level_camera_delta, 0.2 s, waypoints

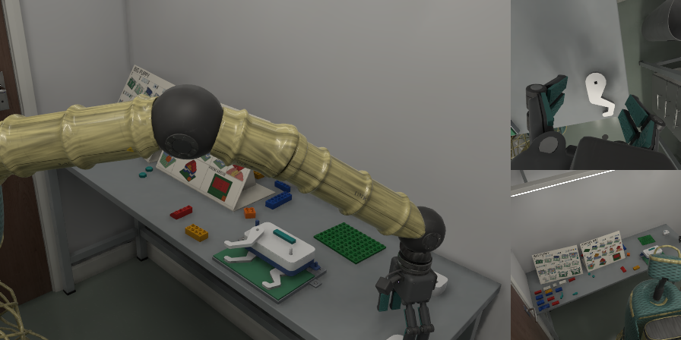R 326 718 788, 0 100 0, 22 0 -98, 98. Base. Camera 781, 1 43 90, 100 -3 0

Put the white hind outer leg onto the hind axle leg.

R511510505500501500470 B500500500
